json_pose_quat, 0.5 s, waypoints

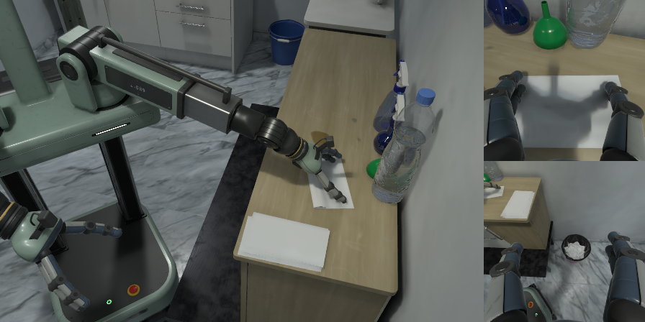R 610 0 1101, 53 60 -60, 76 -65 3, 126, tips 0 -75 146, 12 74 147, -12 74 147. L 561 627 947, 36 67 -65, 85 -52 -6, 125, tips 0 73 145, 12 -70 147, -12 -69 147. Camera 1062 33 1749, -60 36 -71, 50 86 1
{"right": {"position": [0.610, 0.000, 1.101], "rotation": [0.176, -0.810, -0.381, -0.410], "gripper": 0.126, "thumb": [0.000, -0.075, 0.146], "index": [0.012, 0.074, 0.147], "middle": [-0.012, 0.074, 0.147]}, "left": {"position": [0.561, 0.627, 0.947], "rotation": [0.227, -0.798, -0.435, -0.349], "gripper": 0.125, "thumb": [0.000, 0.073, 0.145], "index": [0.012, -0.070, 0.147], "middle": [-0.012, -0.069, 0.147]}}

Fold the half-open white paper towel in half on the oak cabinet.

{"right": {"position": [0.610, 0.001, 1.101]}, "left": {"position": [0.548, 0.635, 0.942], "rotation": [0.243, -0.780, -0.468, -0.337], "gripper": 0.121, "thumb": [0.000, 0.067, 0.147], "middle": [-0.012, -0.072, 0.146]}}
